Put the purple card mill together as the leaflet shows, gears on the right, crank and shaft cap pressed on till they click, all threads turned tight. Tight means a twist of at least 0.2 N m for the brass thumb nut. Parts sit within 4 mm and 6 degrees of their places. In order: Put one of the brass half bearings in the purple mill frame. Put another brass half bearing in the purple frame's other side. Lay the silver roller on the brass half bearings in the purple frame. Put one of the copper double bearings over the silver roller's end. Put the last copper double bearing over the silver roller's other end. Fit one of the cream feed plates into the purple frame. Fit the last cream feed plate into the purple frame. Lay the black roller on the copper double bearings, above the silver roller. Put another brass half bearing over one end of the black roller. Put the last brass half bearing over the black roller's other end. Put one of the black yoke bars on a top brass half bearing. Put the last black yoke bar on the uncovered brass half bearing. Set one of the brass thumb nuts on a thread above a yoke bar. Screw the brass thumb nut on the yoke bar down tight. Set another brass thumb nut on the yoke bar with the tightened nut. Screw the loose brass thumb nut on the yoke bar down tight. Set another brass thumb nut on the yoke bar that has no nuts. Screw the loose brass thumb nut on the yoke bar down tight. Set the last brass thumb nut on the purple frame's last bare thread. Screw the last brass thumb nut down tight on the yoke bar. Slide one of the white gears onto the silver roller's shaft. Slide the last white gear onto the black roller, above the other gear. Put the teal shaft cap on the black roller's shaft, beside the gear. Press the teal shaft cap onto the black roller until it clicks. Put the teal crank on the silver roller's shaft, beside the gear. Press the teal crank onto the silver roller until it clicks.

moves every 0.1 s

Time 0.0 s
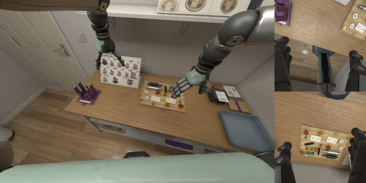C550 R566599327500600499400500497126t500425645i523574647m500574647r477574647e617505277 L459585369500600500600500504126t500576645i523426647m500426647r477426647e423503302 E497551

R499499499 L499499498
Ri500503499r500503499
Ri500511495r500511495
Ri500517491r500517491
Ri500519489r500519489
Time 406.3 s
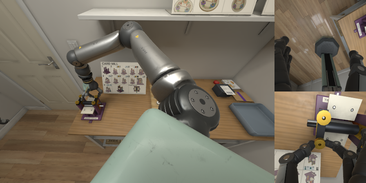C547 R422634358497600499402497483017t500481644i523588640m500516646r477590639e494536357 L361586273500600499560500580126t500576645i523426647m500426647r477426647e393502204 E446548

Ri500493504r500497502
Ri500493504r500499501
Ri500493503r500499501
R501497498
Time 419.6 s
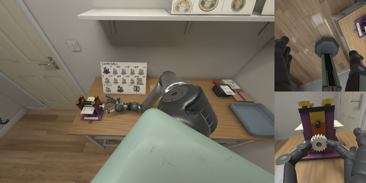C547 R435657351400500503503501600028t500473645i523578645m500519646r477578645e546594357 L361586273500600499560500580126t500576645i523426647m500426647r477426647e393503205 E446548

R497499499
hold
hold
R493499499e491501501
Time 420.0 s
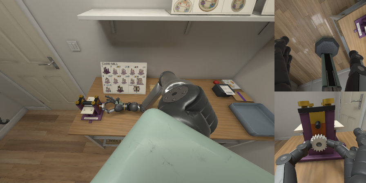C547 R434657351400500503503501600028t500473645i523578645m500519646r477578645e545594357 L361586273500600499560500580126t500576645i523426647m500426647r477426647e393503205 E446548

R486499499
R485499499
R490499498
R496499498
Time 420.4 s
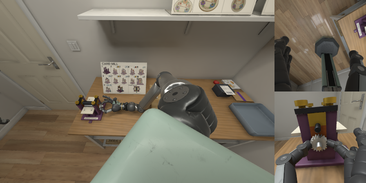C547 R429657351400500503503501600028t500473645i523578645m500519646r477578645e541595357 L361587273500600499560500580126t500576645i523426647m500426647r477426647e393503205 E446548

hold
hold
R500499499
Rt500515495m500478491
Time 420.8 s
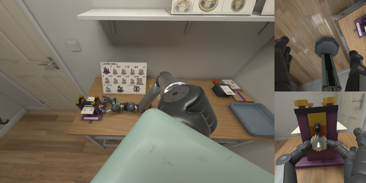C547 R428657351400500503503501600028t500473645i523578645m500519646r477578645e541595357 L361586273500600499560500580126t500576645i523426647m500426647r477426647e393503205 E446548

Rt500505499m500492498
Rt500499500m500500501
Rm500501500
Rt500499500
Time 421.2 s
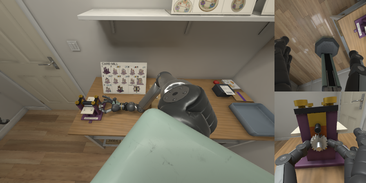C547 R428657351400500503503501600033t500472645i523578645m500522647r477578645e541595357 L361586273500600499560500580126t500576645i523426647m500426647r477426647e393503205 E446548

Rt500499500m500500499
Rt500497500m500502499
Rt500493500i500508496m500509500r500508496
R503499498t500490500i500516491m500513500r500516491
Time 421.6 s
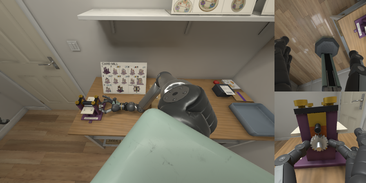C547 R428657351400500503503501600041t500468645i523581644m500526647r477581644e541595357 L361586273500600499560500580126t500576645i523426647m500426647r477426647e393503205 E446548

R514499498t500493500i500517491m500510500r500517491
R527499500501500499500t500497500i500516490r500516490
R541498504505496496500i500511492r500511492
R550498509510490492500t500501500i500507494r500507494
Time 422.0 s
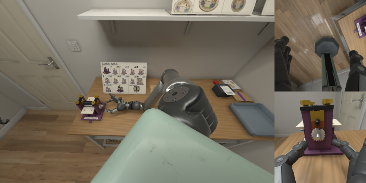C547 R442657352400505499499495600053t500463645i523599632m500534646r477599632e549591358 L361586273500600499560500580126t500576645i523426647m500426647r477426647e393503205 E446548

R555498516515484487500
R557498520519480482500
R556498521521479481500t500501500i500503497r500503497
R554498520520479482500
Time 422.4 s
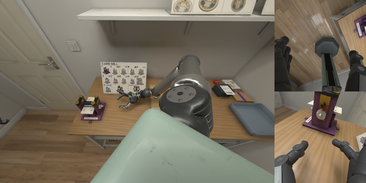C547 R466658360408532478468472591052t500464645i523600631m500534646r477601631e568570358 L361586273500600499560500580126t500576645i523426647m500426647r477426647e392503205 E446548

R552498519519479482500
R551498519519479482500
R552498519519479481500
R554498520520479481500
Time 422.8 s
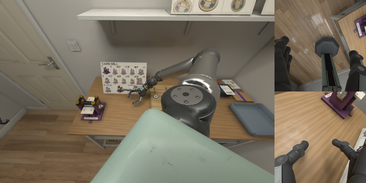C547 R489658369429562467436462567052t500464645i523600631m500534646r477601631e581559351 L361586273500600499560500580126t500576645i523426647m500426647r477426647e392503205 E446548

R555498520521478481500
R557498520521478480500
R557497520521478479500
R557498519522477479500
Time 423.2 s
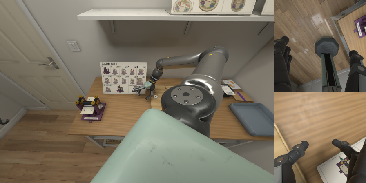C547 R515658378461588474410469530052t500464645i523600631m500534646r477601631e586555347 L361586273500600499560500580126t500576645i523426647m500426647r477426647e392503205 E446548

R557499519522477479500
R556498519521478479500
R550498517519481481500
R538499513515485486500
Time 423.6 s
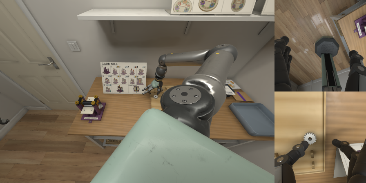C547 R538659386492599494401491495052t500464645i523600631m500534646r477601631e589552344 L361586273500600499560500580126t500576645i523426647m500426647r477426647e392503205 E446548

R524499507510490491500
R511498503
hold
hold
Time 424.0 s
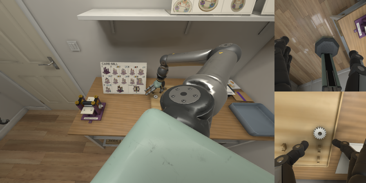C547 R543659388497600500401497488052t500464645i523600631m500534646r477601631e591550342 L361586273500600499560500580126t500576645i523426647m500426647r477426647e392503205 E446548

hold
R500509499500494499500
R501518499500488499500
R501519500500489500500
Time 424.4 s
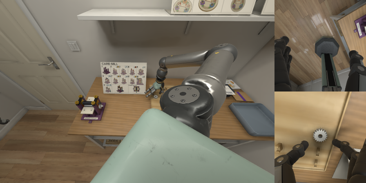C547 R543664388498600499403498478052t500464645i523600631m500534646r477601631e589551344 L361586273500600499560500580126t500576645i523426647m500426647r477426647e392503205 E446548

R501516500501492500500
R501514499501495500500
R501512498
R501512498500500500500
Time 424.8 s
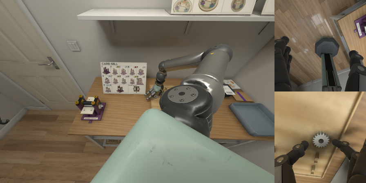C547 R543671388498600500404498472052t500464645i523600631m500534646r477601631e587553346 L361586273500600499560500580126t500576645i523426647m500426647r477426647e392503205 E446548

R500510499
R500506499
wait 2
Rt500502500i500502498m500498500r500502498
Rt500505500m500495500
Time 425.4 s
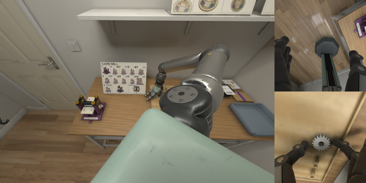C547 R543673388498600500404498472052t500465645i523600631m500534646r477600631e586554347 L361586273500600499560500580126t500576645i523426647m500426647r477426647e392503205 E446548

hold
Rm500495500
Rt500505500m500495500
Rt500505500m500495500
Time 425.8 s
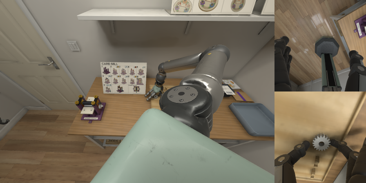C547 R543673388498600500404498472043t500468645i523600632m500528646r477600632e586554347 L361586273500600499560500580126t500576645i523426647m500426647r477426647e392503205 E446548

Rt500505500m500495500
Rt500505500m500495500
Rt500505500m500495500
Rt500505500m500495500
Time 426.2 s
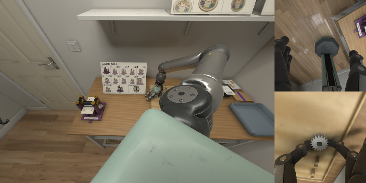C547 R543673388499600500404499472034t500472645i523600632m500523647r477600632e586554347 L361586273500600499560500580126t500576645i523426647m500426647r477426647e392503205 E446548

Rt500503499m500496499
Rt500510497i500501499m500485495r500500499
Rt500517494i500497502m500475489r500497502
Rt500520493i500494504m500472488r500495504
Rt500520493i500494505r500495504
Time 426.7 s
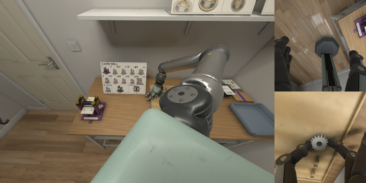C547 R543673388498600500404498472030t500473644i523594636m500521646r477594636e586554347 L361586273500600499560500580126t500576645i523426647m500426647r477426647e392503205 E446548

Rt500514496i500496503m500481493r500496503
Rt500508498i500498501m500488496r500497502
Ri500498501
hold
R500497499i500496502m500487496r500498501
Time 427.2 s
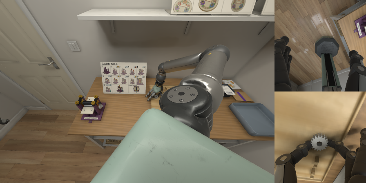C547 R543673388498600500404498472030t500473644i523589640m500522646r477589640e586554347 L361586273500600499560500580126t500576645i523426647m500426647r477426647e392503205 E446548

R500487499
R497477498499501501500i500495503r500497501
R484476493494506505500i500495503r500497502
R470480488488513510500t500510498m500486496r500496502
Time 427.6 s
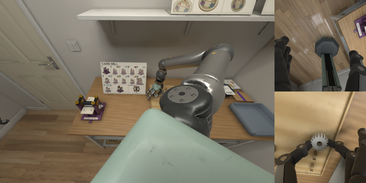C547 R540666387495600496403494476030t500473644i523584643m500522646r477586641e587552345 L361586273500600499560500580126t500576645i523426647m500426647r477426647e392503205 E446548

R457486484482518514500t500512497i500498501m500483494r500495502
R447490482479521516500t500514496m500480493r500498501
R443492480477523517500t500515495m500477491r500497501
R443492478477524518500t500517495i500499500m500474490r500496502
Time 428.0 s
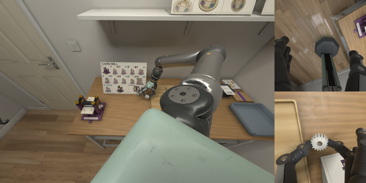C547 R518661379468591473405470512030t500474644i523582644m500521646r477582643e583555349 L361586273500600499560500580126t500576645i523426647m500426647r477426647e392503205 E446548

R445491477477524519500t500519494m500472488r500497501
R445491476477524519500r500497501
R444492477478523519500i500498501
R444493477478523519500i500497501
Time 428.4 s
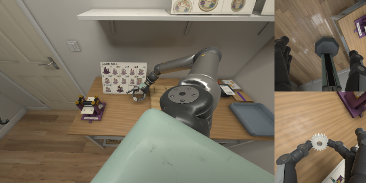C547 R492657370435566463427459555029t500474644i523580644m500521646r477578645e581557351 L361586273500600500560500580126t500576645i523426647m500426647r477426647e392503205 E446548

R445493477478524518500
R445492476478524518500
R445491475478524519500
R444491475477525520500
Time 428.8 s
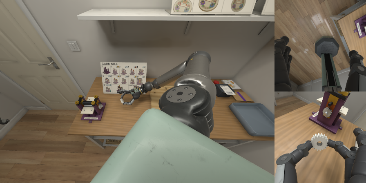C547 R467653360410535472461469587029t500474644i523577645m500521646r477578645e574565355 L361586273500600499560500580126t500576645i523426647m500426647r477426647e392503205 E446548

R445491476477525519500e458540514
R448492476478524518500
R456493480482520515500
R470497485487514510500
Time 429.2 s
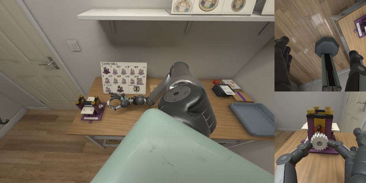C547 R444649352400506497497493600029t500474644i523577645m500521646r477578645e558582359 L361586273500600499560500580126t500576645i523426647m500426647r477426647e393503205 E446548

R484497491493508506500
Rt500516495m500475490
Rt500510497i500499500m500483494r500499501
R500500499500501500500t500507498m500487496
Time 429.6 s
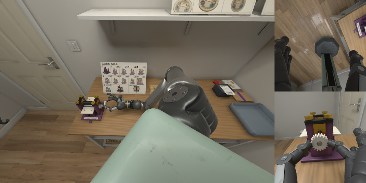C547 R440649350400500504504500600029t500474644i523577645m500521646r477578645e554587358 L361586273500600499560500580126t500576645i523426647m500426647r477426647e393503205 E446548

hold
Rt500508498i500501500
hold
R496498499497500500500
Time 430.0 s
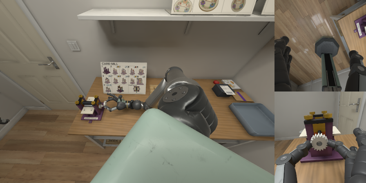C547 R440649350400501504504500600030t500473645i523577645m500521646r477577646e554587358 L361586273500600499560500580126t500576645i523426647m500426647r477426647e393503205 E446548

R491498499493500501500
R488499499491500501500
R488500500491500500500
R493499500494500500500
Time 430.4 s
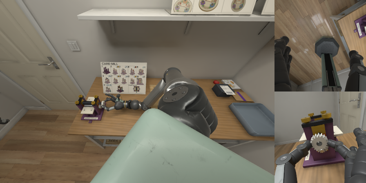C547 R435649350400500504504512599030t500473645i523578645m500521646r477577646e551589358 L361586273500600499560500580126t500576645i523426647m500426647r477426647e393503205 E446548

R498498499
hold
hold
hold
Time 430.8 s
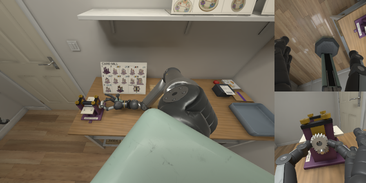C547 R435649351400500504504514599030t500473645i523578645m500521646r477577646e551589358 L361586273500600499560500580126t500576645i523426647m500426647r477426647e392503205 E446548

hold
R498499499
R495499499
R494498499
R495498499
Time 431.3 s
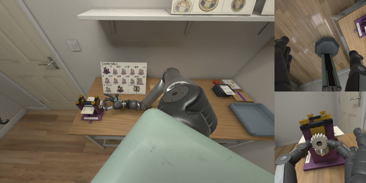C547 R433649351400500504504514599030t500473645i523578645m500521646r477577646e550589358 L361586273500600499560500580126t500576645i523426647m500426647r477426647e393503205 E446548

R497499499
hold
hold
R501499498
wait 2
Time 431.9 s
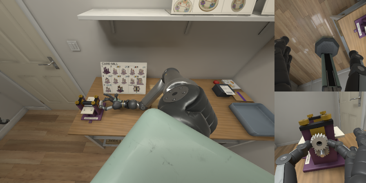C547 R432649351400500504504514599030t500473645i523578645m500521646r477577646e550590358 L361586273500600499560500580126t500576645i523426647m500426647r477426647e393503205 E446548

hold
R501499498
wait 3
R495499498
R491499498
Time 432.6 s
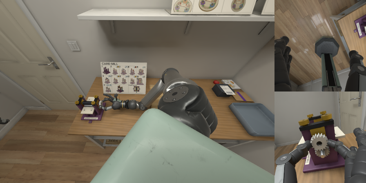C547 R431649350400500504504514599030t500473645i523578645m500521646r477577646e549590358 L361586273500600499560500580126t500576645i523426647m500426647r477426647e392503205 E446548

R491499499
R493499499
R496499499
hold
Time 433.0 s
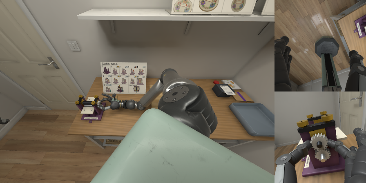C547 R428649351400500504504514599030t500473645i523578645m500521646r477577646e547591358 L361586273500600499560500580126t500576645i523426647m500426647r477426647e393503205 E446548

hold
Rt500507498m500490497r500501499
Rt500502499m500497499r500501500
Rt500499500m500501500r500500501
Rr500499500
Rt500499500
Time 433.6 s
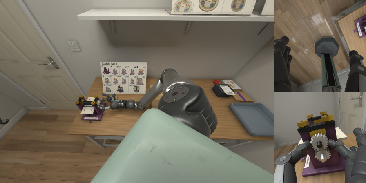C547 R428649351400500504504514599033t500472645i523578645m500523646r477577646e547591358 L361586273500600499560500580126t500576645i523426647m500426647r477426647e393503205 E446548

R500499499500499501500t500499500m500501500r500499500
Rt500497500m500503500
R502499498500500500500t500492500i500508496m500509500r500509496
R513499498t500491500i500514492m500510500r500514492
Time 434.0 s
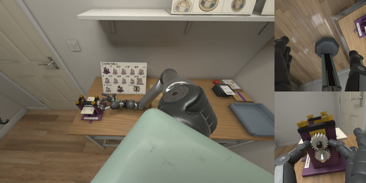C547 R429649351400500504503514599039t500469645i523579645m500526647r477578645e547591358 L361586273500600499560500580126t500576645i523426647m500426647r477426647e393503205 E446548

R527499498501500499500t500494500i500514492r500514492e514491501
R540499501502499496500t500498500i500513491m500504500r500513491e524481501
R550499504502498493500i500511493r500514490e534472500
R557501505502497489500i500509494
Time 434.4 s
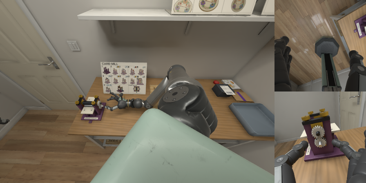C547 R445649351400506503503512599052t500464645i523595635m500534647r477595635e559583358 L361586273500600499560500580126t500576645i523426647m500426647r477426647e393503205 E446548

R559501506503496487500i500507495
R559500508504496486500r500503497
R559501508504496486500i500502498
R560501508504496485500
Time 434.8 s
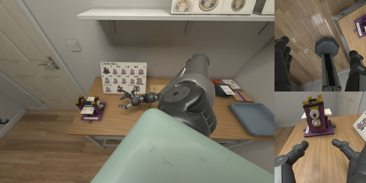C547 R471650355404526499500507600052t500464645i523601630m500534647r477601630e578564353 L361586273500600499560500580126t500576645i523426647m500426647r477426647e392503205 E446548

R559501507503496485500r500501499
R559501507503496486500i500502498
R559502508504496486500i500503497
R560502508504496485500
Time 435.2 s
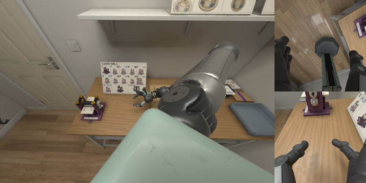C547 R497652359412547496496502600052t500464645i523600631m500534647r477602629e591548342 L361586273500600499560500580126t500576645i523426647m500426647r477426647e392503205 E446548

R559501508503496485500e516472478
R559501507503496485500e511473481
R558501507504496486500
R559502508504496485500
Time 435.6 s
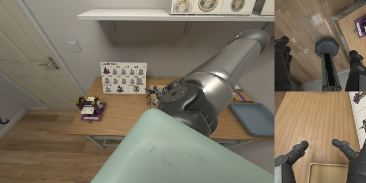C547 R524653362424565494491498600052t500464645i523600631m500534647r477602629e595535334 L360586273500600499560500580126t500576645i523426647m500426647r477426647e392503205 E446548

R558502508504496485500
R558502508503496485500
R559502507503497485500
R558502507504497486500
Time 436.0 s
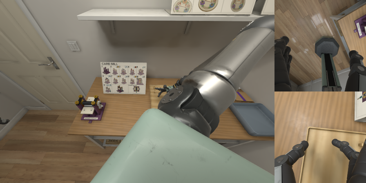C547 R550655366441581494485496599052t500464645i523600631m500534647r477602629e594526331 L360586273500600499560500580126t500576645i523426647m500426647r477426647e392503205 E446548

R559502507504496486500
R558502507503496485500
R559502508503497485500
R558501508504497485500
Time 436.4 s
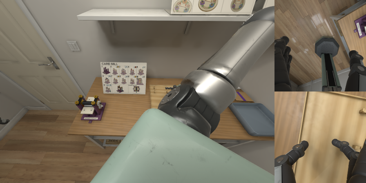C547 R576657370460592496479495598052t500464645i523600631m500534647r477602629e592522331 L360586273500600499560500580126t500576645i523426647m500426647r477426647e392503205 E446548

R559502507504497485500
R559502507504496485500
R558502507504496485500
R557502506503497486500
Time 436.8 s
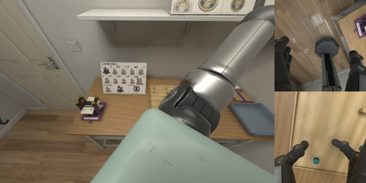C547 R603658373481598500472495596052t500464645i523600631m500534647r477602629e590523334 L360586273500600499560500580126t500576645i523426647m500426647r477426647e392503205 E446548

R554502506503497486500
R543501505503498489500
R529501503502498492500
R516500501
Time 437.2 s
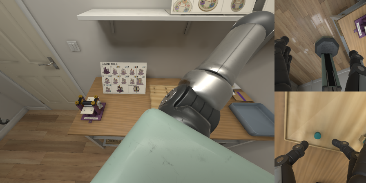C547 R622659376497600503468496595052t500464645i523600631m500534647r477602629e589526336 L360586273500600499560500580126t500576645i523426647m500426647r477426647e392503205 E446548

R505499499501500498500
hold
hold
hold
